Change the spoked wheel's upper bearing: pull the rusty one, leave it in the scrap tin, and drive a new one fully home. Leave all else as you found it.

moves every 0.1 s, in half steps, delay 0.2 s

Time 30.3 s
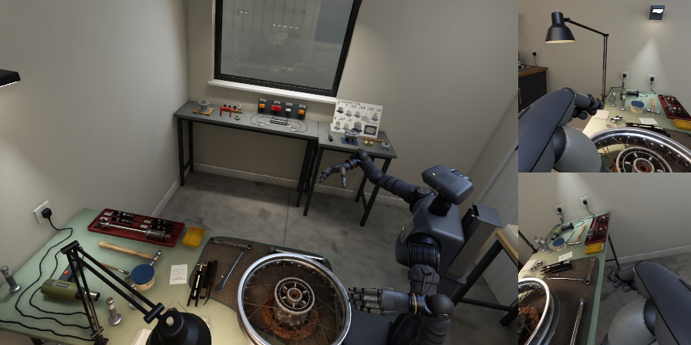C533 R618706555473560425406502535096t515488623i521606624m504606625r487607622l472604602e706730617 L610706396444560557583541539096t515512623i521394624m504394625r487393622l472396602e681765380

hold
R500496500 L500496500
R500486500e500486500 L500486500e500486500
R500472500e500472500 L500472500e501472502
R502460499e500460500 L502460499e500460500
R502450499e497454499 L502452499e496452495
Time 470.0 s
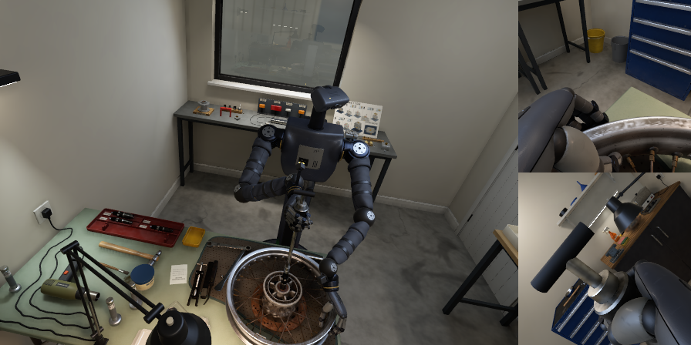C533 R560660425558506419419502442000t516551617i520556624m505536618r488545619l475563609e505708519 L596769398464582457424500565027t516476624i521435626m504433625r488434622l472431609e644711497

Lt500498500i500506500m500505500r500506499l501506500
L504496505t500501500m500505500r500506500l501506500
Li500501499m500505500l500506500
Lt500499500i500501499m500505500r500505500l500505500
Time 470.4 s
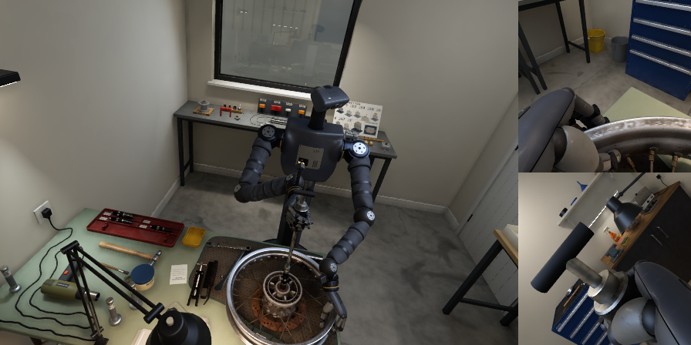C533 R560660425558506419419502442000t516551617i520556624m505536618r488545619l475563609e505708519 L596769398464582457424500565017t515472625i521442626m504439625r488442622l472437609e644711497

Lm500505500l500505500
L501496504m500505500
Lt501481495i499509497m500503498l500503500
Lt503468488i499516493m500505496
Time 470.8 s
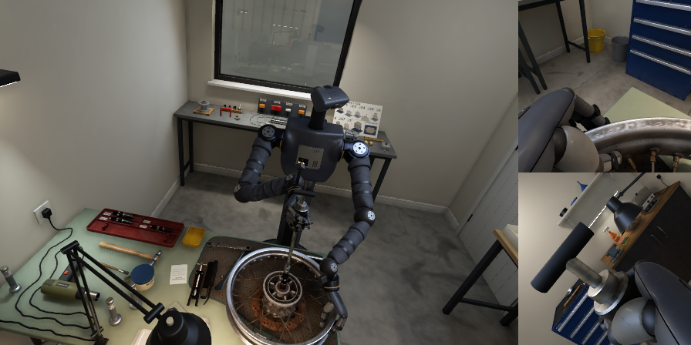C533 R560660425558506419419502442000t516551617i520556624m505536618r488545619l475563609e505708519 L596769398463582457424500565015t515474625i521443626m504446625r488449622l472445609e644711497

L505496503t502474491i499513495m500503497
L511496501498498501500t502471489i499514494m500503498
R501472504 L516496497t503468486i499516493m500504498
R504472501 L522496495t504463482i500518491m501505497
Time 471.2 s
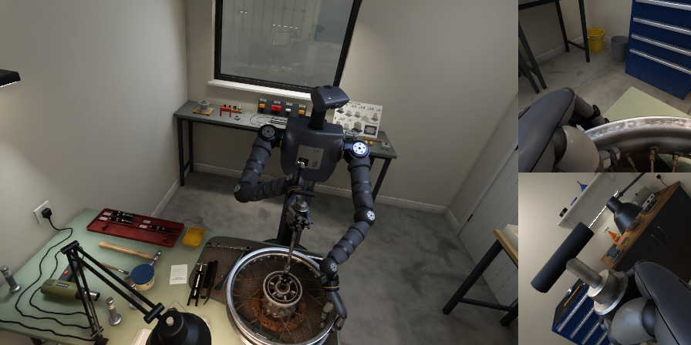C533 R560660425558506419419502442000t516551617i520556624m505536618r488545619l475563609e505708519 L596769398463582457424500565007t516470624i521446624m504450623r488450621l472448609e644711497

R508472499 L528496491499496496500t505459479i500520491m501506497
R513472496 L534496489499494496500t505455475i501520490m501507496e506490494
R516472492 L542496486t506452473m500507496e508488493
R524472490 L547494484497492497500t505452472
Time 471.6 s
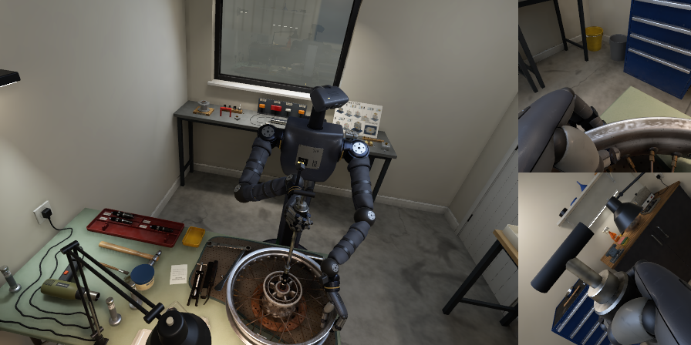C533 R560660424558506419418503442000t516551617i520556624m505536618r488545619l475563609e506707518 L596769398462582458424499565005t516470624i518449623m505451623r488450621l472448609e645711497

R528472491 L553494482i498520489
R528472491 L559492482496492495500
R528472491 L563490481496490495500
R528472489 L561494482
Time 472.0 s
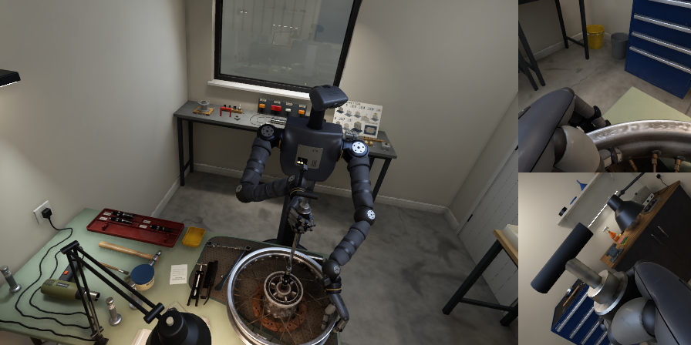C533 R562660422558507419418503442000t516551617i520556624m505536618r488545619l475563609e509706517 L598769396461582458424497565006t517473625i521451622m504453622r488450621l472448609e645710496

R526472489 L559494480496492493500
R525472492 L557494481496492493500
R523472492e511476484 L557494481
R523472492e510476484 L555494482496492493500
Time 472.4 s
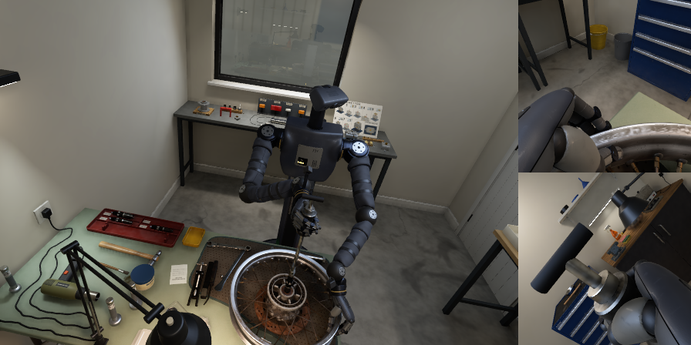C533 R566660419558507419419502442000t516551617i520556624m505536618r488545619l475563609e512705515 L603769394462582457422497563002t520470624i521452622m504456620r488450621l472448609e646709496

R523472492e511476484 L557494481496490493500
R521472493e510478486 L554494484
R518472496e509480489 L551494487
Re505482490
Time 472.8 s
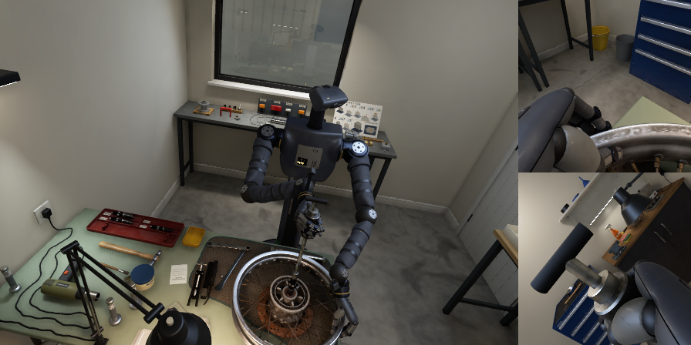C533 R569660417558507419419502442000t516551617i520556624m505536618r488545619l475563609e514703513 L606769392462582456422497562002t519471624i521452622m504456620r488450621l472448609e646708495

L547492491
hold
hold
L547494495498490494500
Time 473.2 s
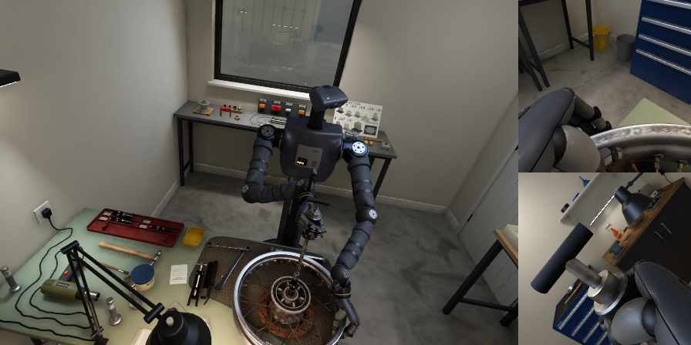C533 R570660416558507419419502442000t516551617i520556624m505536618r488545619l475563609e515703513 L606769392462582456422497562002t520471624i521452622m504456620r488450621l472448609e646708495

L548494499497486492500
R513472502 L551494506496484493500
L551494513496480493500
R515472506 L553494520496478495500
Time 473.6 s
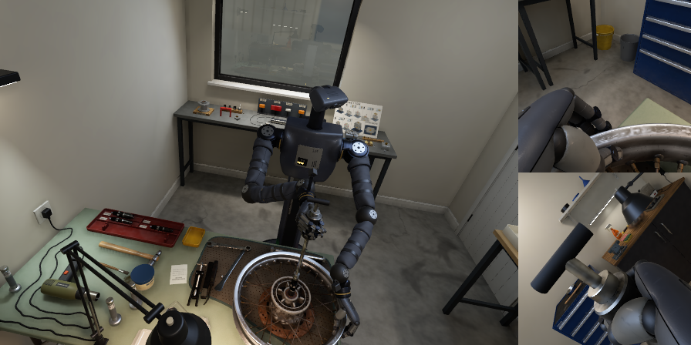C533 R570660416558507419418502442000t516551617i520556624m505536618r488545619l475563609e515703513 L607769393464582455420497559002t520471624i521452622m504456620r488450621l472448609e646709495

R516472505 L552494525496478495500
R519472506 L551494527497476492500
L549494526497478492500e519502506
R522472510t506529482i500476488r501497499l498497499 L547494527496478495500e521502506
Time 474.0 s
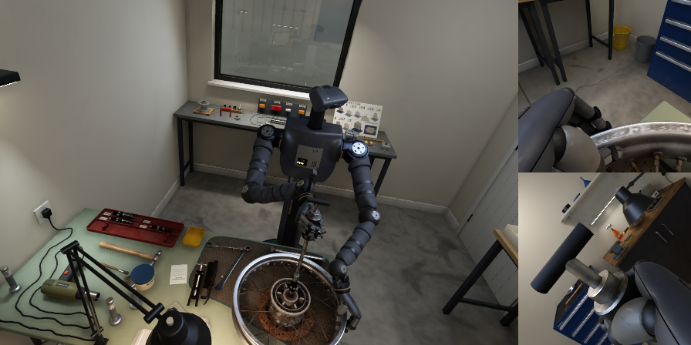C533 R570660415558506419419502442000t516551617i520556624m505536618r488545620l475564609e515703513 L611769398470582451413497549001t520470624i521452622m504456620r488450621l472448609e651711498

L545494529496478495500
R523472511 L544494532498480494500
L544494532498480494500
R521472512 L540494533497478492500
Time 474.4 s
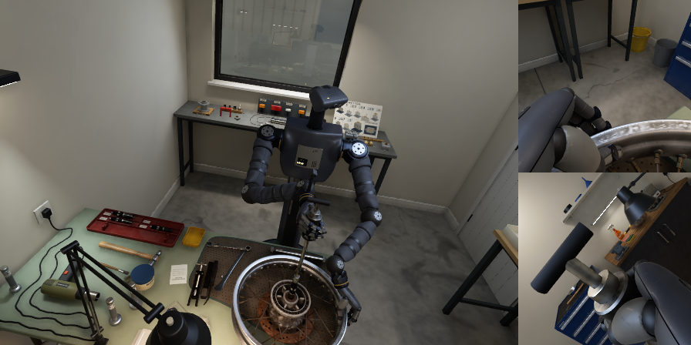C533 R570660415559506419419501441000t516551617i520556624m505537618r488546620l476564609e515703513 L615769404476582448407497538001t520470624i521452622m504456620r488450621l472448609e654713499

R519472513 L537494534498478494500
L532494538500480494500
R516472516 L527494537500480494500
R514472516 L521494539498480494500t501455473
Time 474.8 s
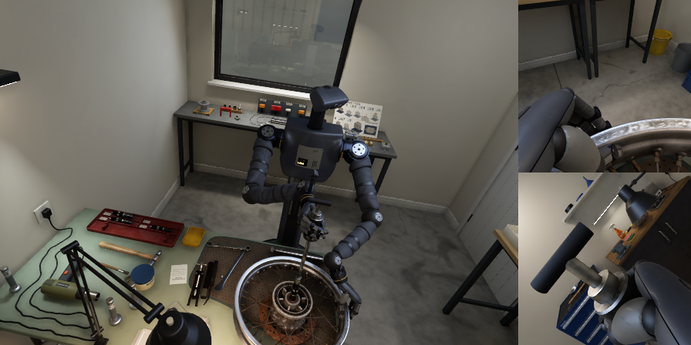C533 R571660415559505419419501441000t516551617i520556624m505537618r488546620l476564609e515703513 L618769411484582445403497525000t521469624i521452622m504456620r488450621l472448609e656715502

R509472516 L515494539498480494500
R508472516 L513494540500480494500e492504503
L509496541501480496500t501456475m501504498e492504503
L506496544499480496500
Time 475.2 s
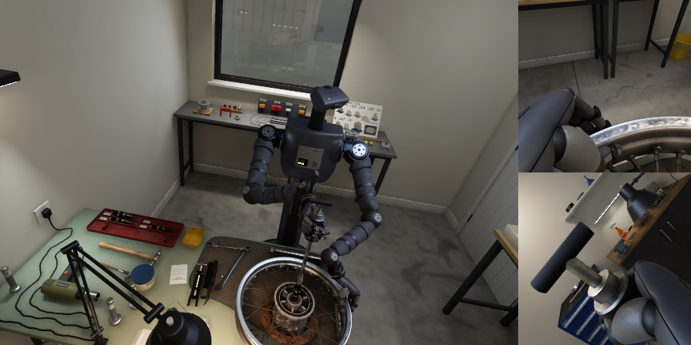C533 R572660414560505420420501440000t516551617i520556624m505537618r488546620l476564609e516703513 L620769417491582443401498513000t521468623i521451622m504455620r488450621l472448609e657718504

L504498545501482496500
L501498540501484496500t500458476i498521488m499506496
L499498534501486496500
L499498528501490496500
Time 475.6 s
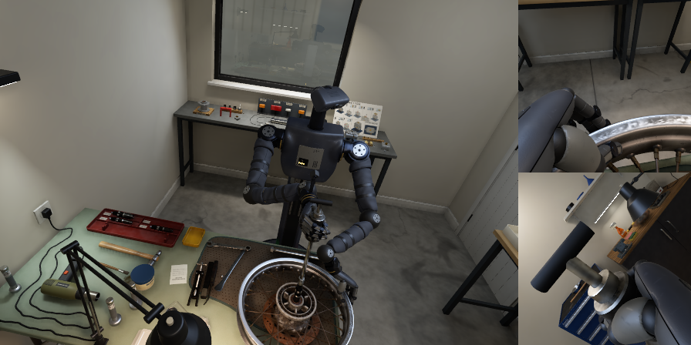C533 R573660415560504420420502440000t516551617i520556624m505537618r488546620l476564609e516704513 L622768425500582443400498498000t522466623i521449623m506453621r488450621l472448609e656719505

L499498522501494496500t499460477i498523487m502508495
L499498515501496496500
hold
L497498511
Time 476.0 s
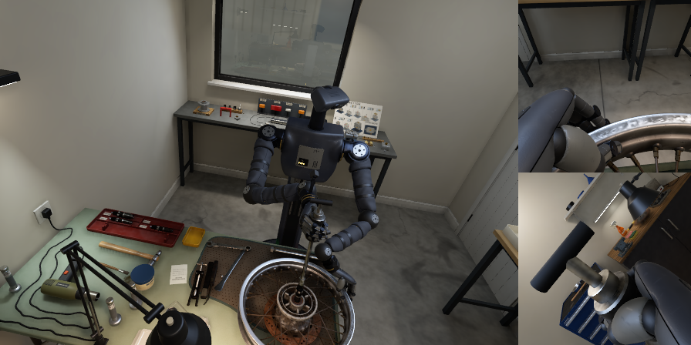C533 R573660415561504420420502440000t516551617i520556624m505537618r488546620l475564609e516704513 L622768429503582443400499493000t522465623i521448623m505452622r488450621l472448609e655721506

hold
R503492514 L500498513
R502592499e505538522
R501668485e505566540
R498512480e513486489 L497500505
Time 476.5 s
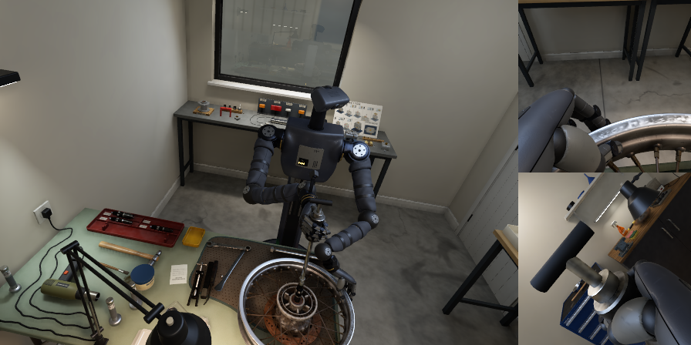C533 R573660415561504421421502439000t516551617i520556624m505537619r488546620l475564609e515704513 L622768429503582443400499493000t523465623i521449623m507452621r488450621l472448609e655721506

R499322490e520394434 Lt498461478i498522488m498509494
R497436511e508466479
R497646518e498574545
R494530502e504510505
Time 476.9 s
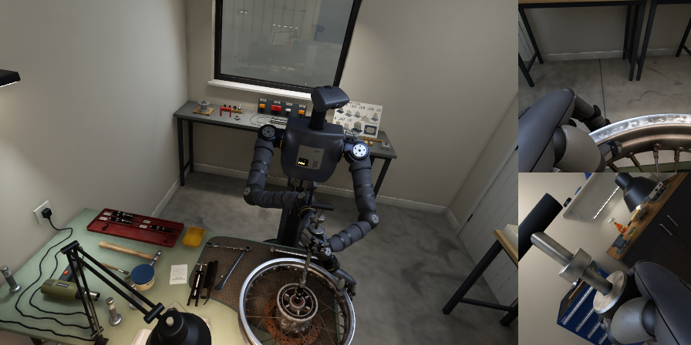C533 R573662410560505420420503440000t516551617i520556624m505537619r488545620l475563609e517703512 L622768429503582443400498493000t522465623i521449623m506452621r488450621l472448609e655721506

R497334497e517404442
R500436513e506466479
R499648517e496574546
R494532502e504510505
